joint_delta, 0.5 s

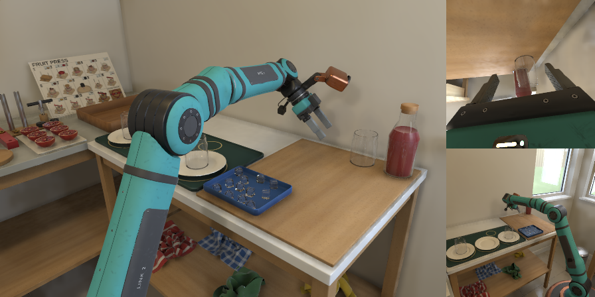R joints -5 26 70 -42 82 89, 942 -76 112, 12 -66 -75, 98 19 -1, 97. Camera -60 -451 500, 72 57 -40, 61 -79 -4

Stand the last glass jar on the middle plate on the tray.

R525513496496477492500
